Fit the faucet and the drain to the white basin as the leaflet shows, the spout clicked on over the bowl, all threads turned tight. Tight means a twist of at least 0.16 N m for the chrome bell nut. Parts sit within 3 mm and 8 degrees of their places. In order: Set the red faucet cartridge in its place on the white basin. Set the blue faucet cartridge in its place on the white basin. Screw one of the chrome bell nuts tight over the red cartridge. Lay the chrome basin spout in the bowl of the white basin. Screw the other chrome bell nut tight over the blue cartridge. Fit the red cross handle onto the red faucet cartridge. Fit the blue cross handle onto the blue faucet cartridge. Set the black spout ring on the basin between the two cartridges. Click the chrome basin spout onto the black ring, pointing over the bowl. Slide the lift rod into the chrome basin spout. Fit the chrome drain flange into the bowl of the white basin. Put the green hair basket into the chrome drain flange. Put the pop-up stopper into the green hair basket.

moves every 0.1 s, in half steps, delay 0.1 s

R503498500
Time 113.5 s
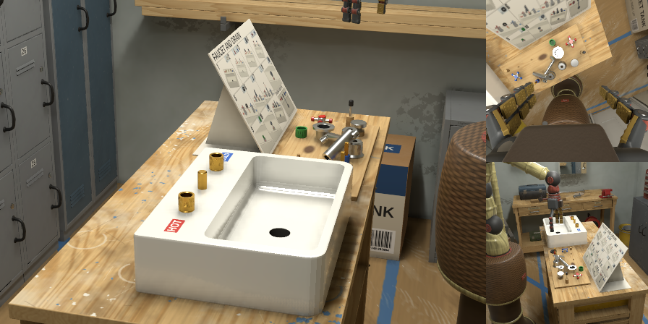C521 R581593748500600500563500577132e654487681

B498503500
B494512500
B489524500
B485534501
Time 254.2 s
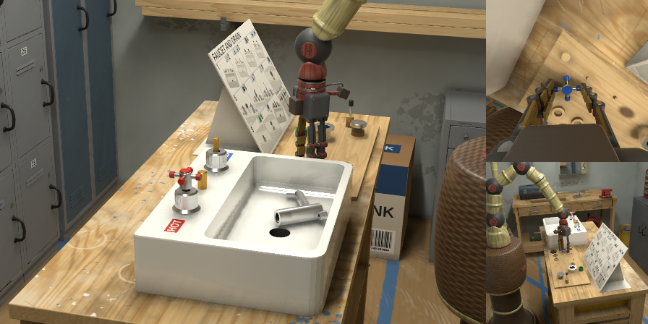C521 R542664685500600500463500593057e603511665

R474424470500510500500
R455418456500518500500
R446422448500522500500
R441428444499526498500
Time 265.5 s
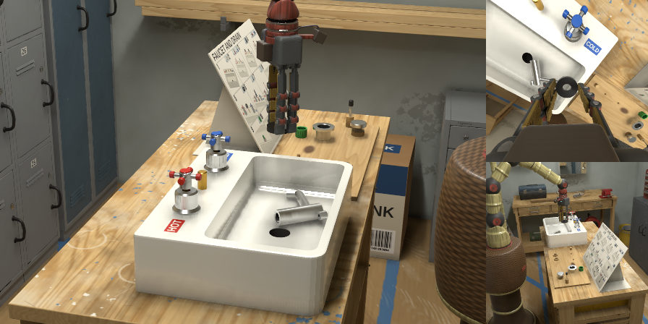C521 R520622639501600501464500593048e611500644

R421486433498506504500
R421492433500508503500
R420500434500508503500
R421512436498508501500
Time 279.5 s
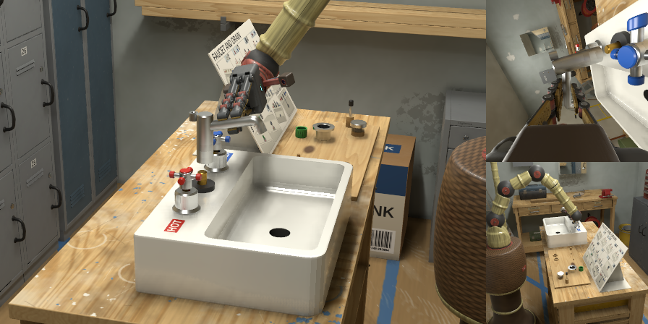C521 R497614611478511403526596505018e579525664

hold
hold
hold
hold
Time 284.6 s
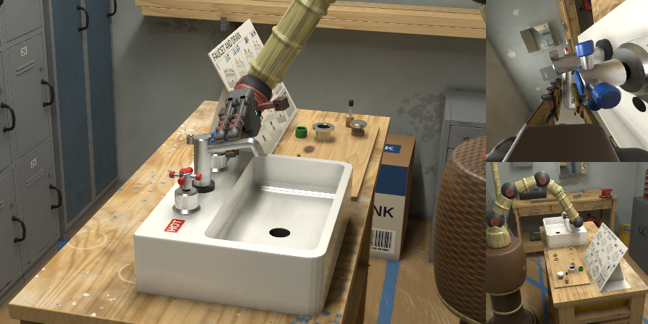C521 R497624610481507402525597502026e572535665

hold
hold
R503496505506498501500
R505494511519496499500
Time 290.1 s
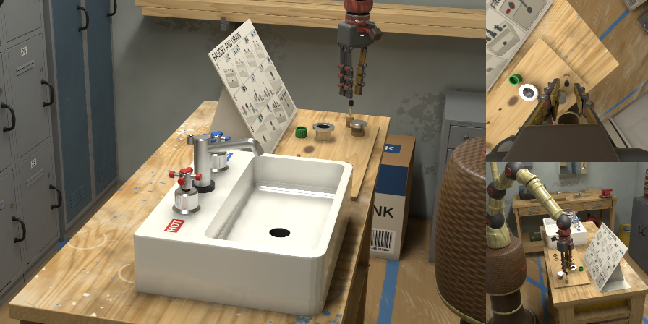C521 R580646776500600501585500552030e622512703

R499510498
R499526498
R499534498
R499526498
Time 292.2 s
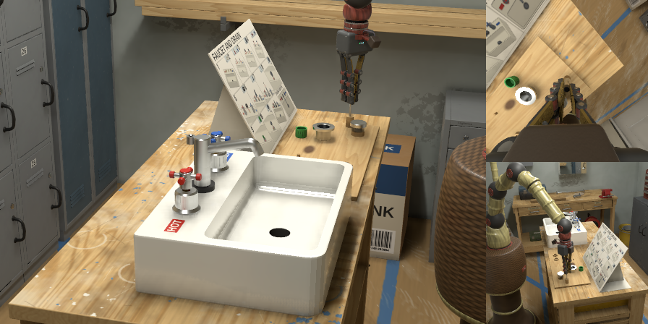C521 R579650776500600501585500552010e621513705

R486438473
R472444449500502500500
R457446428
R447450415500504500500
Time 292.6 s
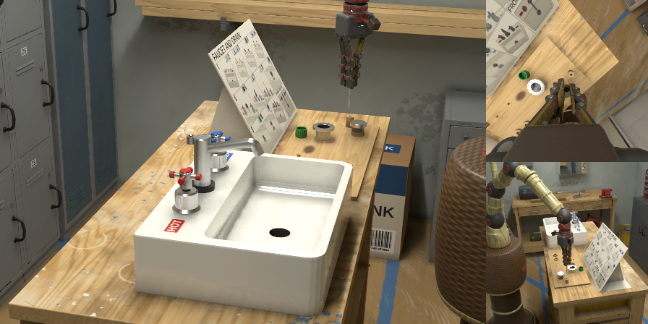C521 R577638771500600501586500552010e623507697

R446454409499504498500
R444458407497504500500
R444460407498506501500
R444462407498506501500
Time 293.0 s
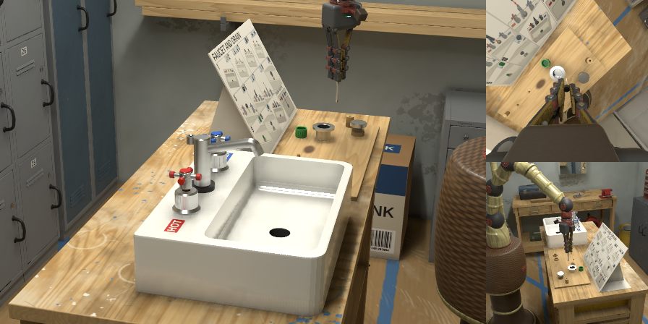C521 R565628752501600502587499549010e623501685

R444464407498506501500
R444466407
R443468405498504501500
R443468405498506501500
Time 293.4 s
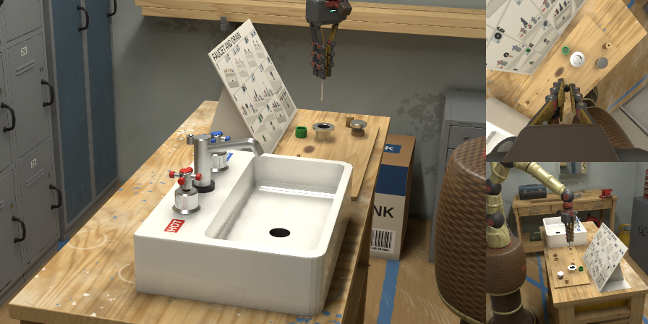C521 R553621733501600502589499546010e623498674

R444468407498506501500
R444468407496506501500
R444470407
R443470408498504501500
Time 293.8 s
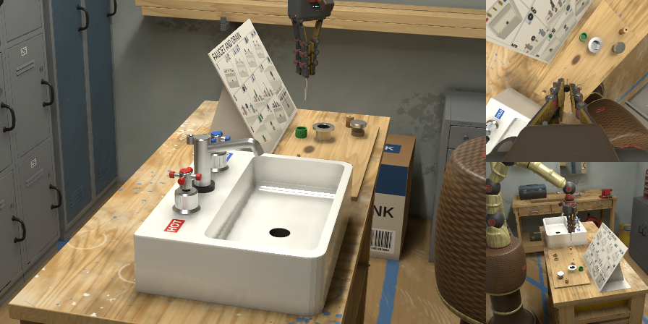C521 R541615713501600502591499542010e621496666

R443472405498506501500
R443472405498506501500
R443472405498506501500
R444472407
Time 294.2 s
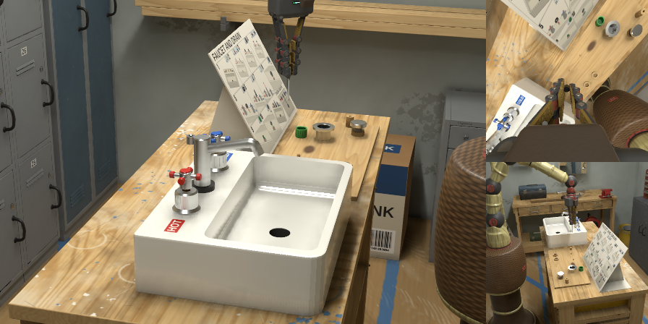C521 R528609693501600501592499539010e618495660

R443474405498504501500
R443474405498506501500
R442474407498506501500
R443476405498506501500
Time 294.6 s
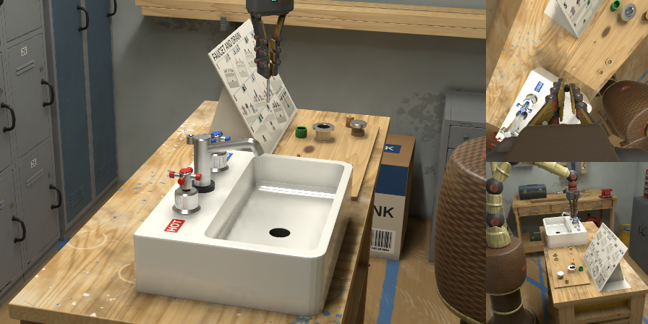C521 R516604672501600502593498536010e612497654

R444478407
R444476407498504501500
R443478405497506502500
R443480405498506501500
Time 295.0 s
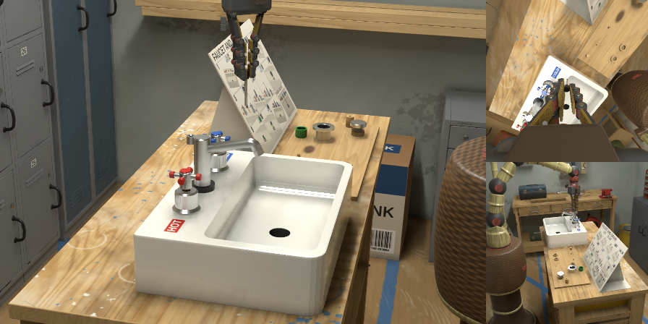C521 R503600652501600502595498532010e604500648

R443482405498506501500
R443484405
R446488406498504501500
R448490409498504501500
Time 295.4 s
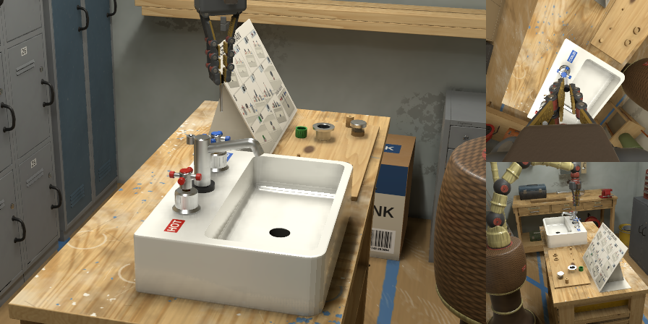C521 R490597632501600501596498529010e593506641

R455498422
R463504438500502503500
R480510461
R491510480
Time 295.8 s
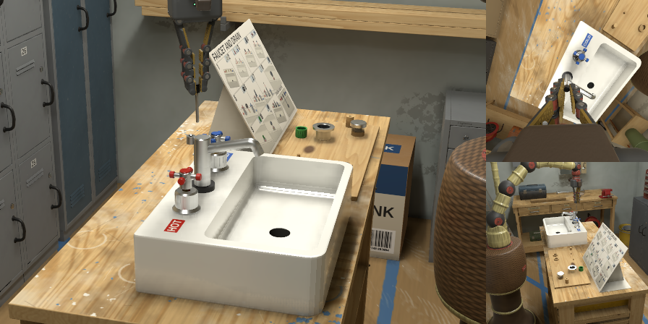C521 R480597615501600501596498526010e583514633

R500506493
hold
hold
hold
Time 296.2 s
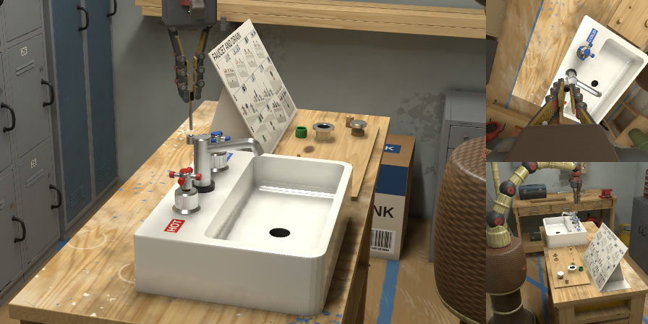C521 R478599612501600501596499526010e581515632

hold
R504496502
R507496503
hold
R506494501
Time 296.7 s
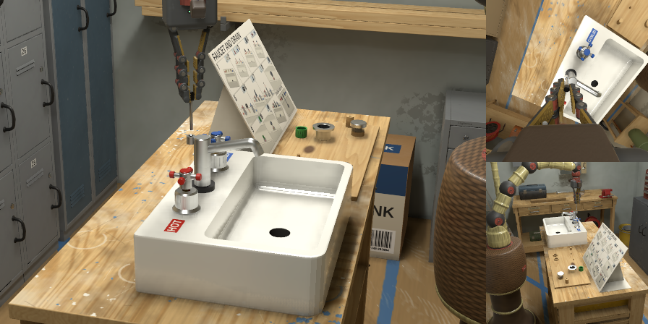C521 R478599612501600501596499526010e581515632

hold
R503496500
R503500500
R503504500498500501500
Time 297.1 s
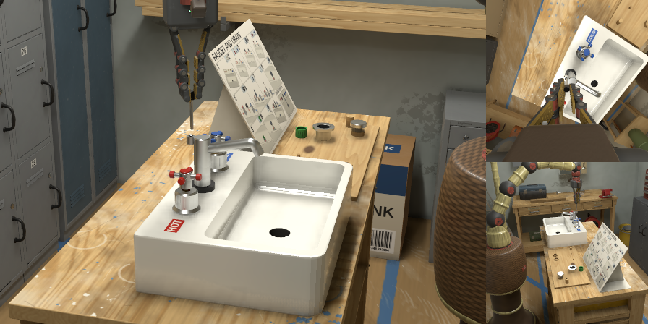C521 R478599612501600501596499526010e582515632

R504506499
R503506498500500503500
R503508498500500503500
R504508499
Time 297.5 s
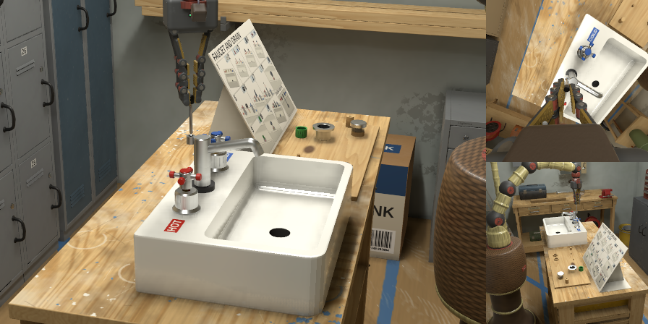C521 R478601612499600500596500526010e582515632

R504508499
R503508500
R503510500
R504508502
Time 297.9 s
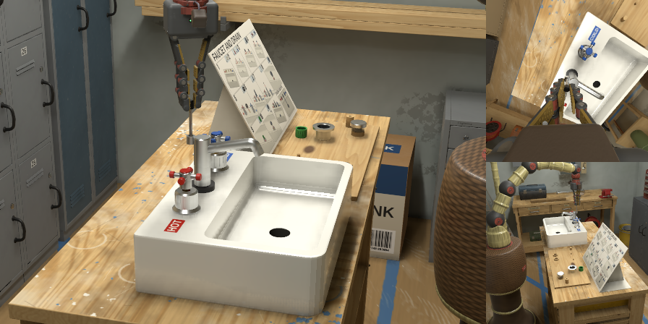C521 R478603612499600500596501526010e582515632

R506508501
R504506499
R504506499
R503508500
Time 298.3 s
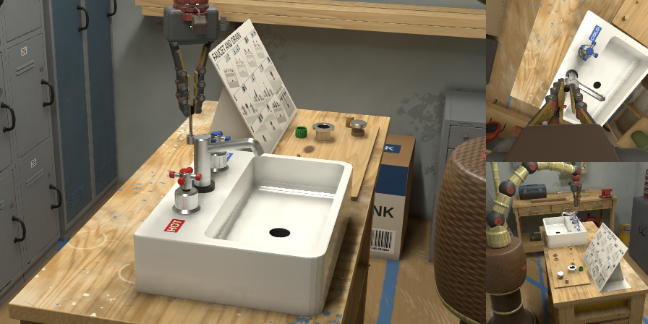C521 R478606612499600500596501526010e581516632

R503508500
R503508500
R503508500
R506508501
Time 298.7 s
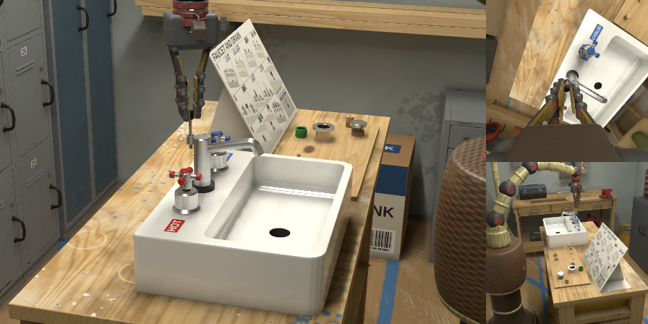C521 R478608612499600500596501526010e581516632

R506506501
R504506499
R503508500
R503510500
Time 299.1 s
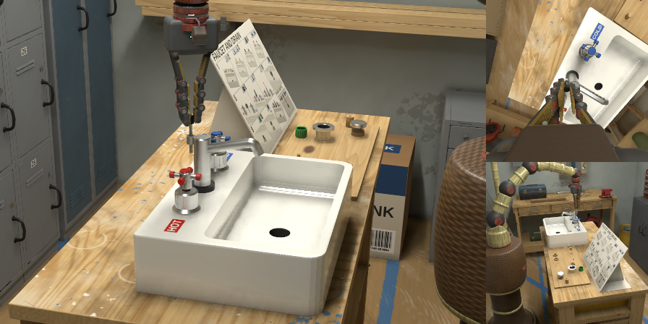C521 R478611612499600500596501526010e581517632

R503508500
R504508499
R506506501
R504506502
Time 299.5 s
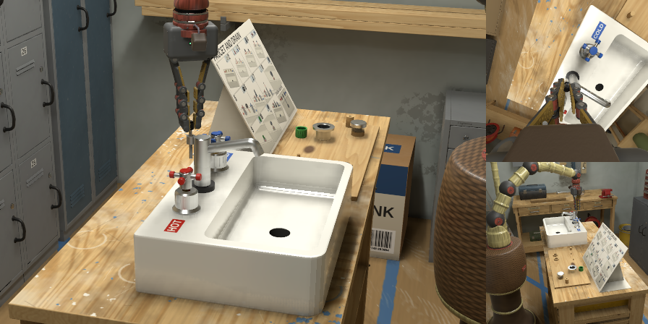C521 R478613612499600500596501526010e580517632

R503506500
R503508500
R503508500
R503506500
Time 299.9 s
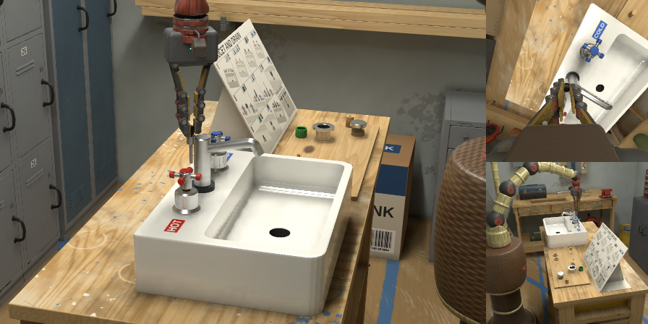C521 R478616612499600500596501526010e580518632

R504502499
hold
hold
R504500499500500500520
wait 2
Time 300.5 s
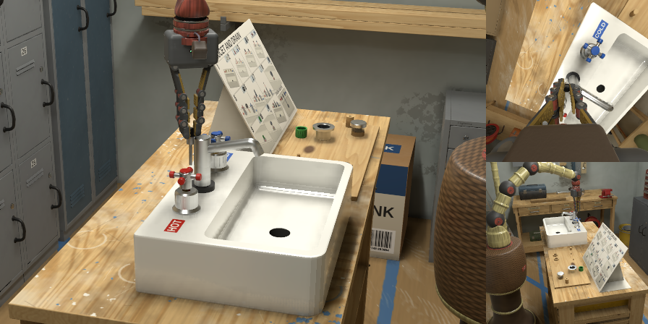C521 R478616612499600500597501526010e579518632

hold
hold
hold
R506498501
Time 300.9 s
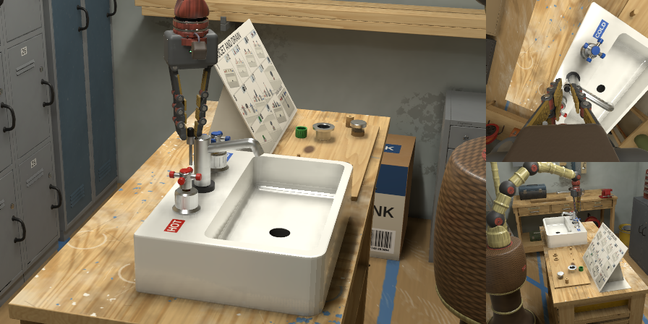C521 R478617612499600500597501526025e579518632

hold
R503494500
R503478500
R505464504
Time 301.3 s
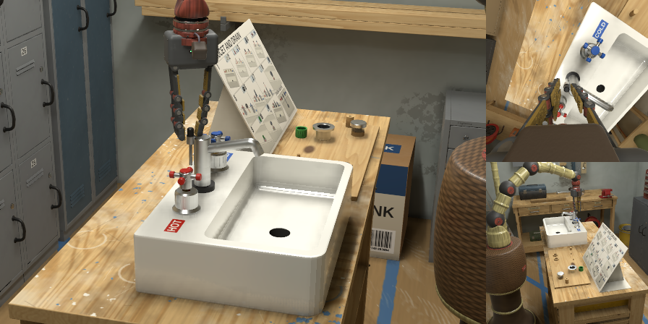C521 R478616612499600500596501526030e579518632

R514454517
R526460538500498500500
R542474566500492500500
R552490588499486498540
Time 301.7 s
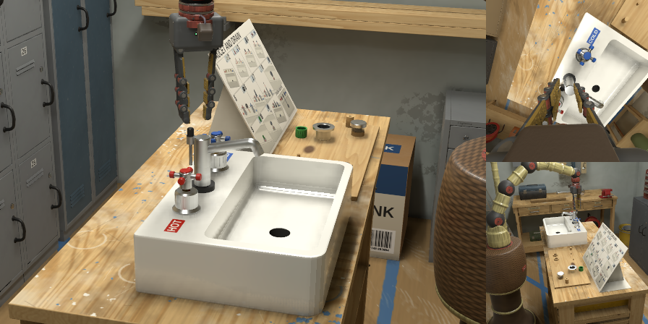C521 R481609617499600500596501528030e583514634

R558500596499480498540
R559506598499478498540
R559510598502476499540
R559512598502476499539
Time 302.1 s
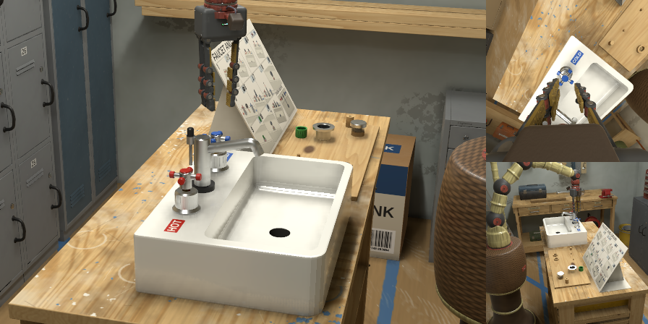C521 R493610637500600498591501541038e593507643

R559514598500476497500
R559516598500476497500
R559518598500476497500
R560518595502476499500
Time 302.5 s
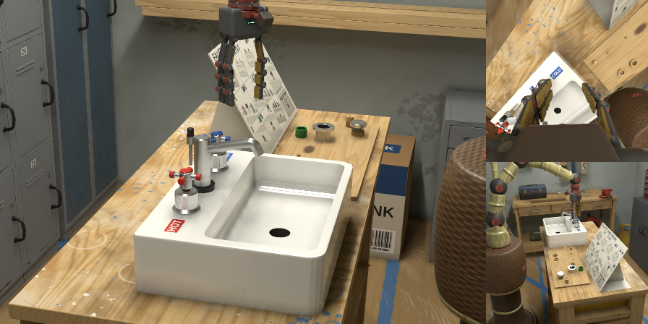C521 R505614658501600498582500557072e601503650

R560520595502476499500
R558520596502476499500
R558524596500476497500
R556524597500476497500
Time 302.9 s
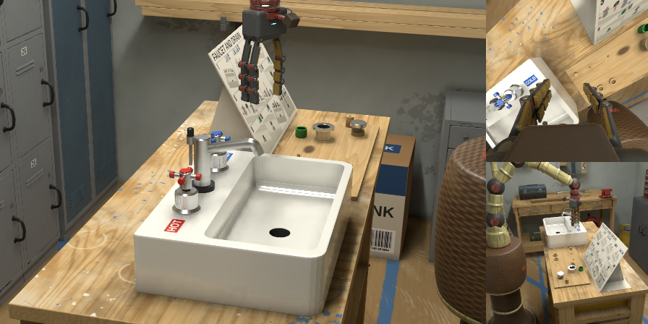C521 R517619679502600498571500570073e606501657

R558526596502476499500
R560528595502476499500
R558528593502476499500
R557528595502476499500
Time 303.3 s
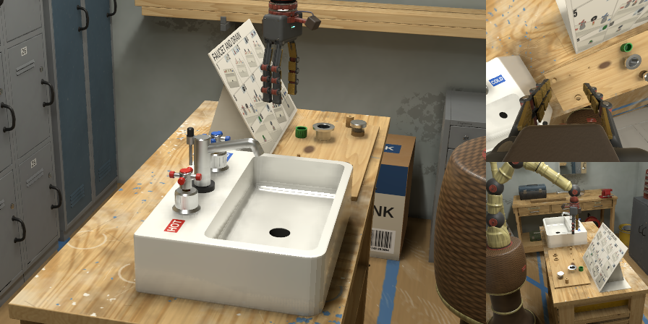C521 R528625699503600498557500582073e610501665

R557530595502476499500
R557532595500476497500
R556536593500476497500
R553538592502476499500
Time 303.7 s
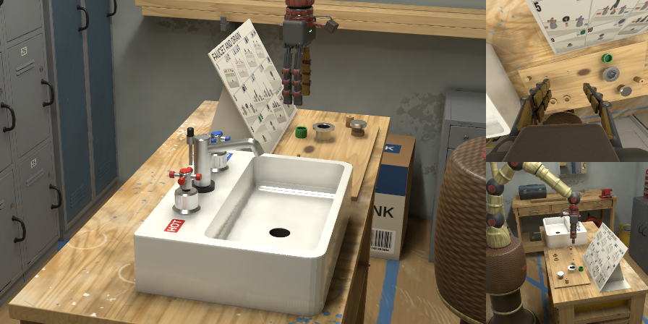C521 R540633719504600498542500591073e611503673

R554540591502476499500
R554542591502476499500
R554548587502478499500
R549552580502480499500
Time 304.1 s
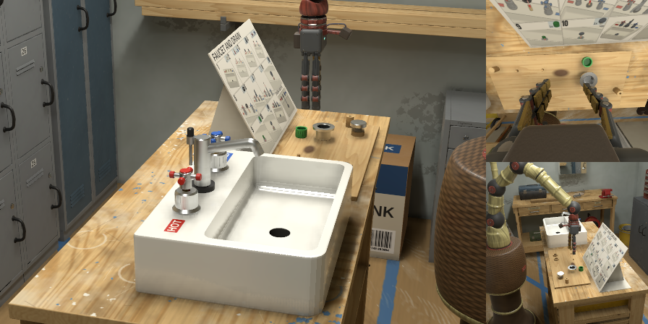C521 R551642739505600498525500597073e611507684

R538552564502486499500
R528548546503492500500
R516538526
R508524511
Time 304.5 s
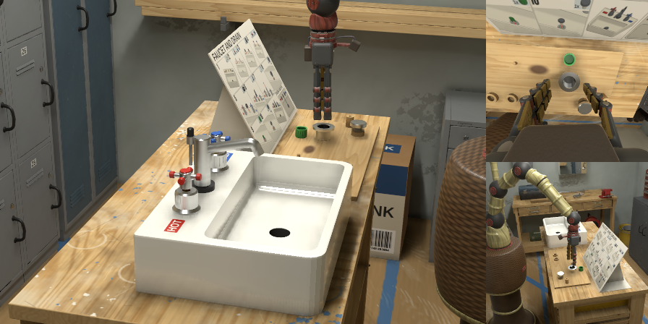C521 R558653751505600499516500599073e610513694

R501510502
R502502499500500500500
hold
hold
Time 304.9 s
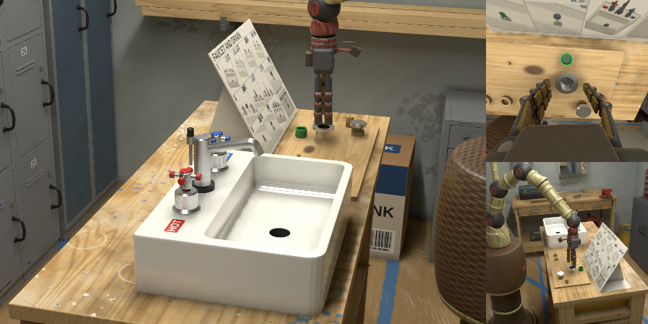C521 R559656752505600499516500599073e609515696

hold
hold
R499496498
hold
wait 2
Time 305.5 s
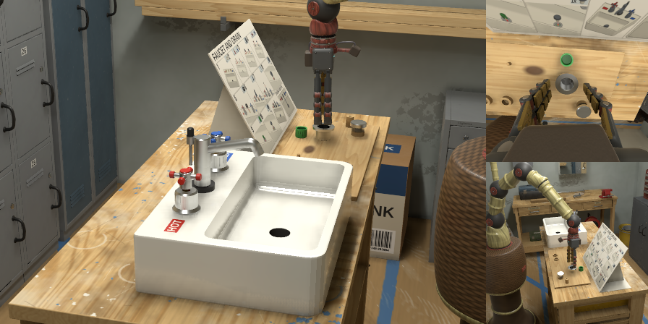C521 R558656752505600499516500599073e609515696

R503508498
R503520498
R503524498
R502518499
R502510499
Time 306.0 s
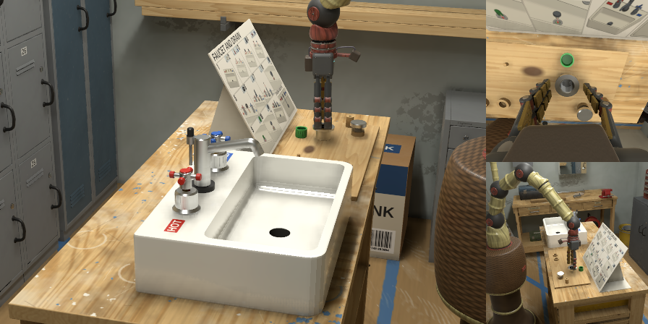C521 R558660752505600499516500599073e607517697

hold
Re490498507
R503496498500500500477
hold
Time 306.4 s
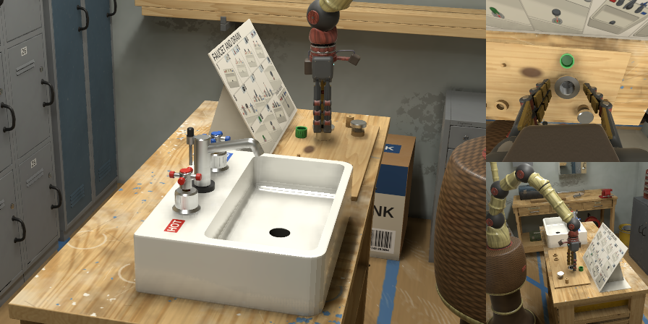C521 R558661752505600499516500599073e607518698

hold
hold
hold
hold
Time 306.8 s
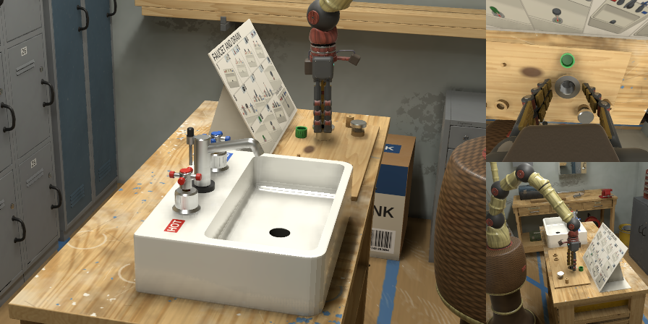C521 R559661752506600499516500599065e607517698

hold
hold
R502498499500500500492
hold
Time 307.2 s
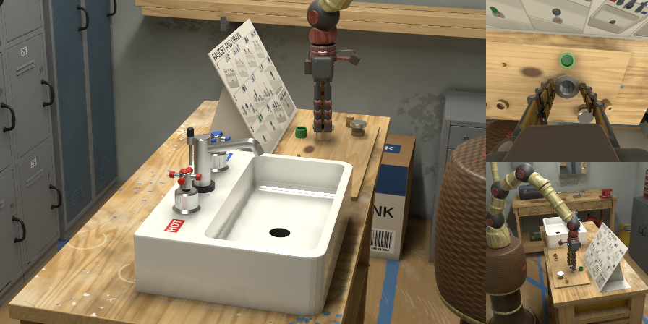C521 R559661752506600499516500599057e607517698

hold
hold
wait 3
R502482496
R501464487
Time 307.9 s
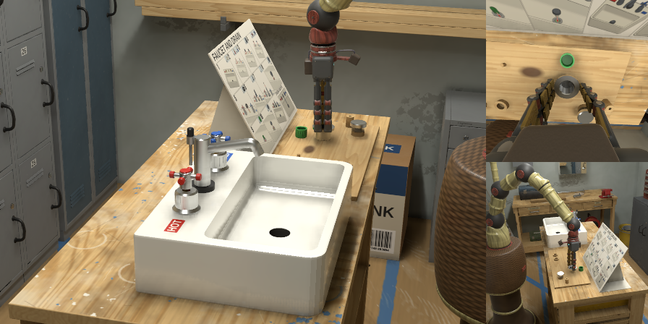C521 R559661752506600499516500599056e607518698

R497448461501492502500
R495444430500484500500
R492448415500474500500
R491456414499466498500
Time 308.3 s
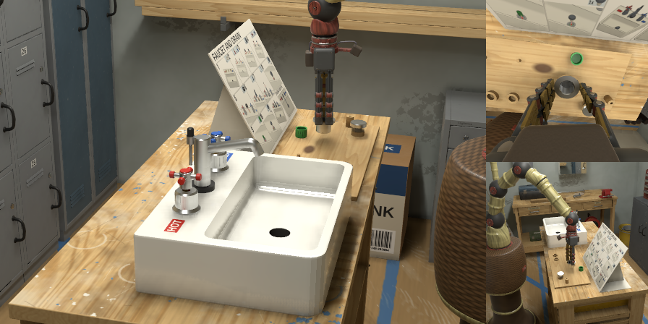C521 R558653744505600500510499599056e610511690

R490466416499462498500
R489470418497462500500
R490472416497460500500
R492470415498460501500
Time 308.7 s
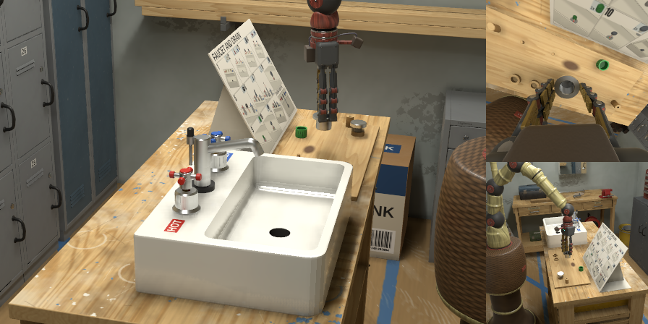C521 R555645726506600502484499599056e614504678

R492472415498460501500
R491474414497462500500
R489476415497462500500
R489476415498460501500
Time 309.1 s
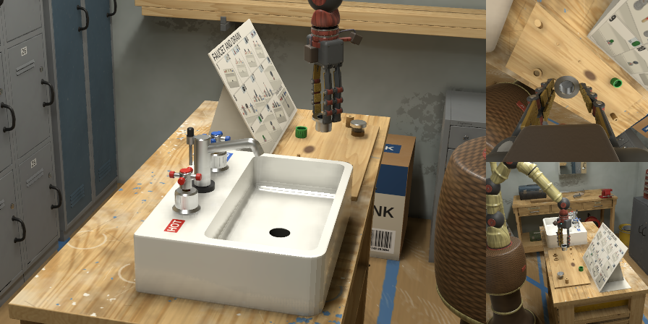C521 R553640708505600503457499590056e618500668

R489476415498460501500
R491478414499460498500
R489480415497460500500
R489482415498460501500
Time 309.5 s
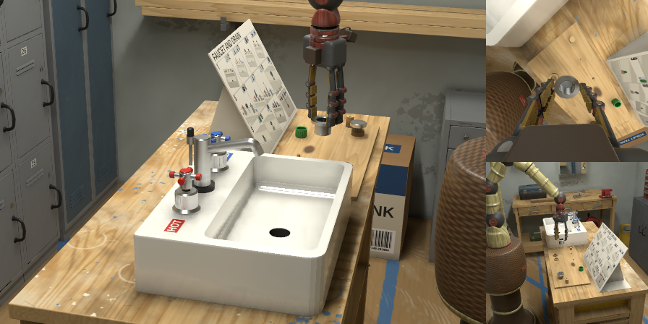C521 R550636690504600505433499574056e622497659

R489482415498460501500
R488482413497460500500
R487482412497462500500
R485486413497462500500
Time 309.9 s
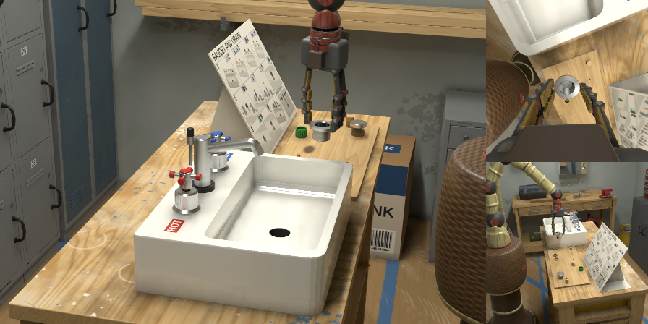C521 R547632671503600506414499551056e625495653

R486486414498460501500
R486488414498460501500
R485488413498460501500
R484490411497462500500
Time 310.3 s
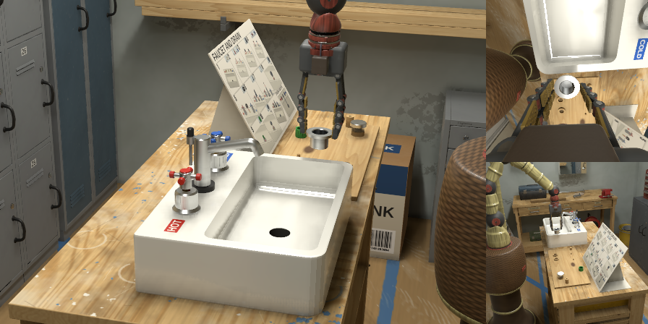C521 R544630653501600507403500524056e625495647

R482494412497462500500
R481496413497460500500
R481498413498460501500
R481500413498460501500
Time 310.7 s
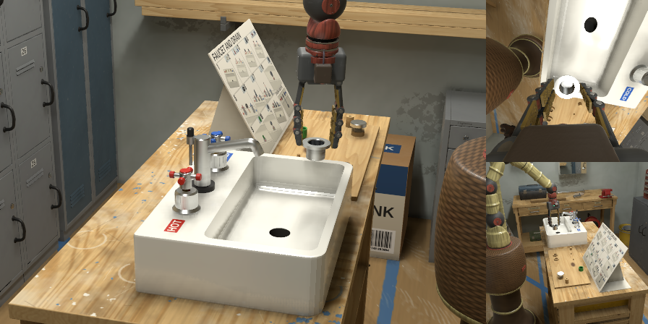C521 R540629634500600506400500496056e622495642

R482504415498460501500
R479508415497462500500
R476514417497462500500
R472522419498460501500
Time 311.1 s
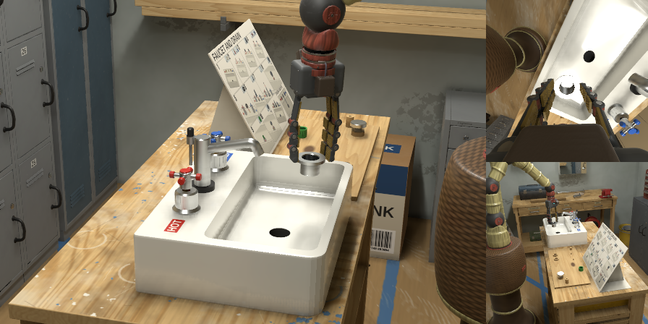C521 R536631616498600506405500467056e617497636

R471532425498462501500
R470542433498466501500
R468552451498476501500
R471554469498484501500
